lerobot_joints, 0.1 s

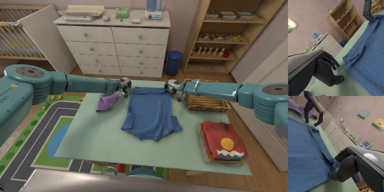R joints 80 23 -117 59 53 -2 42, 635 -118 806, 20 15 -97, 78 58 25, 30, tips 15 24 124, 21 69 125, 4 69 125. L joints 82 27 -120 71 14 -25 96, 630 163 805, 21 -6 -98, -94 26 -22, 30, tips 15 -24 124, 21 -69 126, 4 -69 125. Torso joints 330. Base. Camera 135 6 1378, 61 5 -79, 9 -100 0
{"right_j1.pos": 79.5, "right_j2.pos": 23.2, "right_j3.pos": -117.4, "right_j4.pos": 59.0, "right_j5.pos": 53.2, "right_j6.pos": -1.9, "right_j7.pos": 41.8, "right_grip.pos": 31, "right_thumb_x.pos": 15.3, "right_thumb_y.pos": 24.5, "right_thumb_z.pos": 124.2, "right_index_x.pos": 21.2, "right_index_y.pos": 68.7, "right_index_z.pos": 125.1, "right_middle_x.pos": 4.0, "right_middle_y.pos": 69.5, "right_middle_z.pos": 125.3, "left_j1.pos": 82.0, "left_j2.pos": 27.1, "left_j3.pos": -120.2, "left_j4.pos": 70.8, "left_j5.pos": 13.6, "left_j6.pos": -24.9, "left_j7.pos": 96.2, "left_grip.pos": 31, "left_thumb_x.pos": 15.2, "left_thumb_y.pos": -24.1, "left_thumb_z.pos": 124.0, "left_index_x.pos": 21.2, "left_index_y.pos": -68.8, "left_index_z.pos": 125.5, "left_middle_x.pos": 4.2, "left_middle_y.pos": -68.8, "left_middle_z.pos": 125.0, "t1.pos": 329.9, "forward.pos": 0.0, "left.pos": 0.0, "turn_left.pos": 0.0}

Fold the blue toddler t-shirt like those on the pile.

{"right_j1.pos": 80.1, "right_j2.pos": 22.6, "right_j3.pos": -119.5, "right_j4.pos": 57.0, "right_j5.pos": 54.3, "right_j6.pos": 0.0, "right_j7.pos": 42.5, "right_grip.pos": 31, "right_thumb_x.pos": 15.3, "right_thumb_y.pos": 24.6, "right_thumb_z.pos": 124.2, "right_index_x.pos": 20.9, "right_index_y.pos": 68.7, "right_index_z.pos": 124.8, "right_middle_x.pos": 4.0, "right_middle_y.pos": 69.8, "right_middle_z.pos": 125.2, "left_j1.pos": 81.7, "left_j2.pos": 27.0, "left_j3.pos": -119.9, "left_j4.pos": 69.5, "left_j5.pos": 13.2, "left_j6.pos": -24.0, "left_j7.pos": 96.1, "left_grip.pos": 31, "left_thumb_x.pos": 15.3, "left_thumb_y.pos": -23.9, "left_thumb_z.pos": 124.1, "left_index_x.pos": 21.2, "left_index_y.pos": -68.8, "left_index_z.pos": 125.5, "left_middle_x.pos": 4.0, "left_middle_y.pos": -69.7, "left_middle_z.pos": 125.6, "t1.pos": 329.9, "forward.pos": -0.2, "left.pos": 0.1, "turn_left.pos": 0.0}
